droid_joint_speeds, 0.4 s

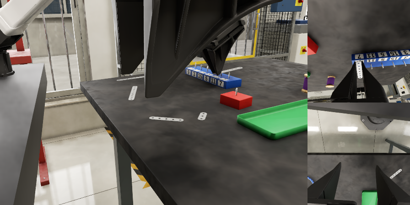R joints 13 -1 110 71 89 12, 279 -238 136, 0 2 -100, 0 100 2, 75. L joints 27 54 52 49 107 30, 567 73 48, 50 8 -86, -12 99 2, 12. Camera 216 -453 186, 32 89 -34, 94 -34 -2

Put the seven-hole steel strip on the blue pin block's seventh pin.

[0.00, 0.00, 0.00, 0.00, 0.00, 0.00, 0.00, 0.00, 0.01, -0.02, 0.02, 0.01, 0.00, 0.91]
